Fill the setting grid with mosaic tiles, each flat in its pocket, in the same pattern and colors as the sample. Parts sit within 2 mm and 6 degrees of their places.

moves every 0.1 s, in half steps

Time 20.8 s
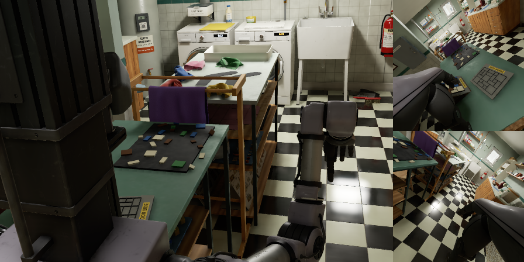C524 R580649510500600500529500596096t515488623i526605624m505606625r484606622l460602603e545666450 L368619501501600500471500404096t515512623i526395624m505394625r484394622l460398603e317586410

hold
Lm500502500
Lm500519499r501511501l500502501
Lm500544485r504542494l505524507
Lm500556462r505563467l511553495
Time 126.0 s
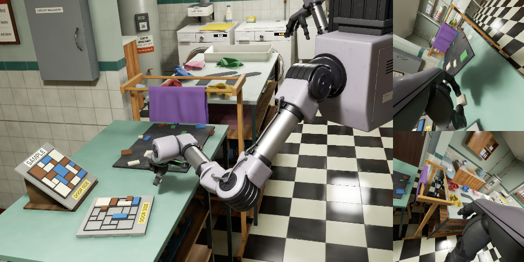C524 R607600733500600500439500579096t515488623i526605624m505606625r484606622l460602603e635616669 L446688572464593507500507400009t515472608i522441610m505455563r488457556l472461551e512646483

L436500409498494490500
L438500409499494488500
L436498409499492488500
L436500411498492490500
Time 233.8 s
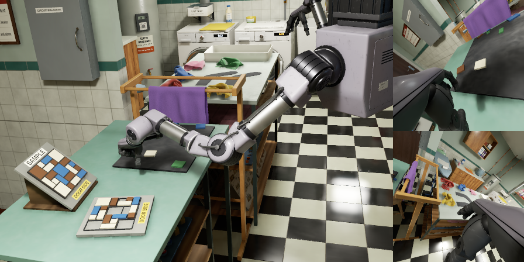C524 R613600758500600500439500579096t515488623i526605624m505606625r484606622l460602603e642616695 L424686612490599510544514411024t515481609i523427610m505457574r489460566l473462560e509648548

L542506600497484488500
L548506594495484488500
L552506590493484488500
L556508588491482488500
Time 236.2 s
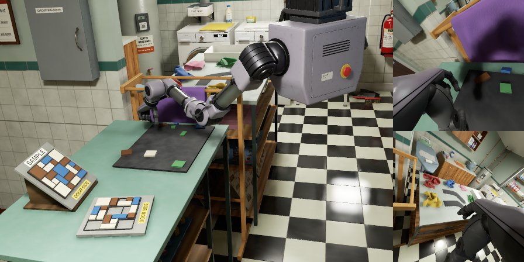C524 R609599793500600500450500586096t515488623i526605624m505606625r484606622l460602603e629616726 L433688711506600497557494418024t515481609i523427610m505457574r489460566l473462560e499650633

hold
hold
hold
hold
hold
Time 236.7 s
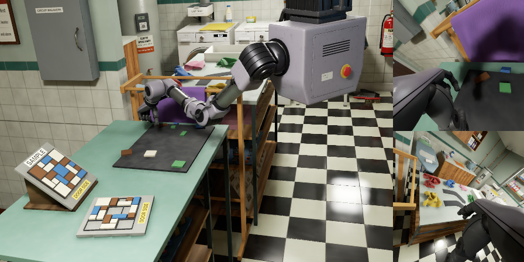C524 R609600793500600500450500586096t515488623i526605624m505606625r484606622l460602603e629616726 L433688710506600497557494418024t515481609i523427610m505457574r489460566l473462560e499650633

L516500539502498504500
L531504577502494508500
L540516596502492508500
L536528587502494508500
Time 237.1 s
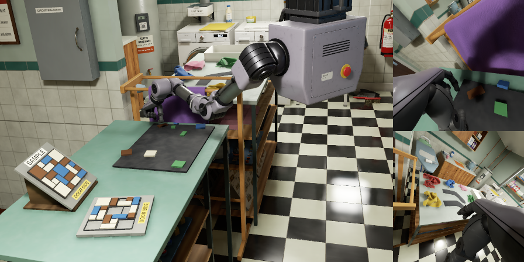C524 R609600793500600500450500586096t515488623i526605624m505606625r484606622l460602603e629616726 L438690723503600499560497420024t515481609i523427610m505457574r489460566l473462560e504645643

L522526555502496506500
L509516522
L500508502502500502500
hold
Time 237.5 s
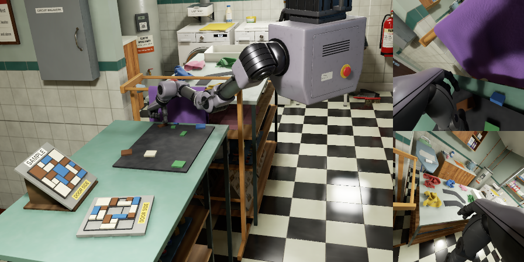C524 R609600793500600500450500586096t515488623i526605624m505606625r484606622l460602603e629616726 L441693730500600500562500421024t515481609i523427610m505457574r489460566l473462560e506641648

hold
L500498500
hold
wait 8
L502512498t500496500i500504500
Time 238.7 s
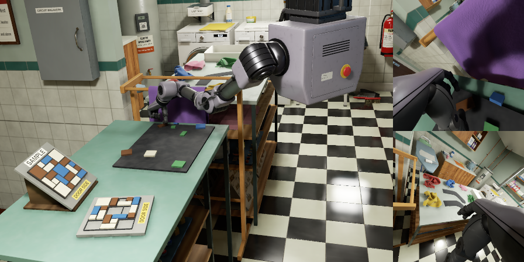C524 R609600793500600500450500586096t515488623i526605624m505606625r484606622l460602603e629616726 L441693730500600500562500421024t515481609i523427610m505457574r489460566l473462560e506642648

L502522496500498500500t500495500i499505500
L502524496i499505500
L500518500t500497500i499505500
Li499505500
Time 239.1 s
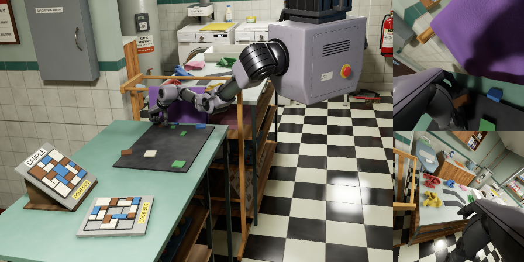C524 R609600793500600500450500586096t515488623i526605624m505606625r484606622l460602603e629616726 L442698729500600500562500422016t515476609i523432610m505457574r489460566l473462560e506642647

Li499505500
Lt500498500i499505500
Lt500497500i499505500
Lt500496500i499505500
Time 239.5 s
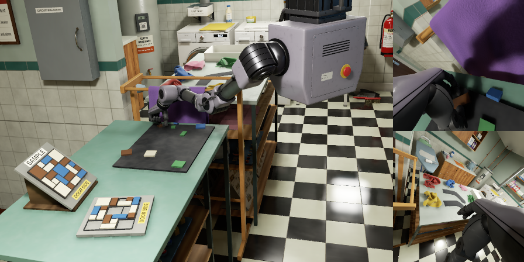C524 R609600793500600500450500586096t515488623i526605624m505606625r484606622l460602603e629616726 L442698730500600500562500422011t515473609i522439610m505457574r489460566l473462560e506642647

Lt500496500i499505500
Lt500500499i500501499
Lt501497498i500503497m500500499r500500499l500500499
Lt501496498i500504497m500500497r500500497l500500497
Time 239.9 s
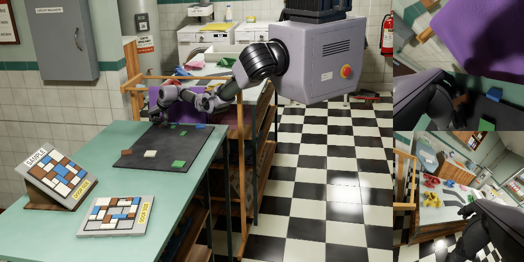C524 R609600793500600500450500586096t515488623i526605624m505606625r484606622l460602603e629616726 L442698730500600500562500422008t515472608i522441609m505457573r489460566l473462559e506642647

Lt501495498i500505498
Lm500500497r500500497
Lt500494498i499506498m500500497r500500497l500500498
Lm500500497r500500497l500500498
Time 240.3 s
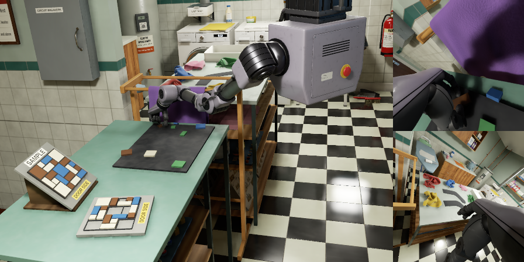C524 R609600793500600500450500586096t515488623i526605624m505606625r484606622l460602603e629616726 L442698730500600500562500422008t515472608i522442610m505457569r489460562l473462556e506642647

L500492500t501492498i500507497m500500497r500500497l500500498
L500482494500502500500m500500497r500500497l500500498
L499470476500510500500
L498466452500518500500t501492497i499508496m500500497r500499498l500499498
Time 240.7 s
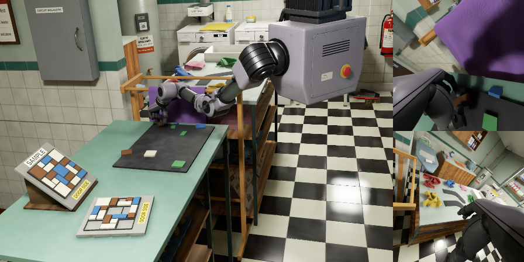C524 R609600793500600500450500586096t515488623i526605624m505606625r484606622l460602603e629616726 L442693726500600500558500419008t515472609i522442610m505457566r489460558l473462554e506645645

L497464428500526500500
L496468410498534500500
L498480402498538500500m500499498r500499499l500499499
L498494404498538498500
